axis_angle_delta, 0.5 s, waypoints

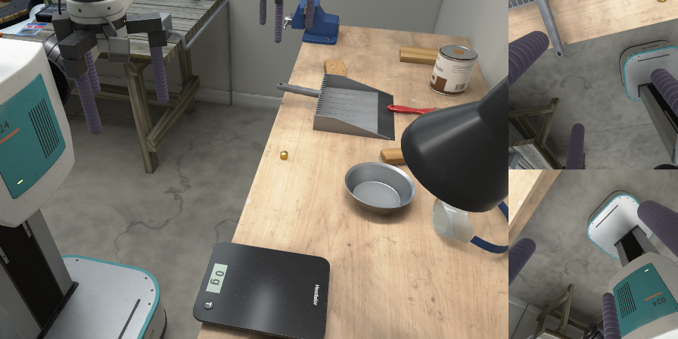R 423 -99 318, 0 0 -100, 0 -100 0, 116. L 586 403 259, 0 0 -100, 0 -100 0, 116. Camera 743 -582 644, -17 75 -64, 97 23 1

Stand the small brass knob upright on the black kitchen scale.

right position: 0.0 0.0 -0.1; rotation: 0.36 -0.88 -0.32 0.1
left position: 3.7 -13.9 -13.6; rotation: -0.01 0.00 -1.00 33.1; gripper: 5.0
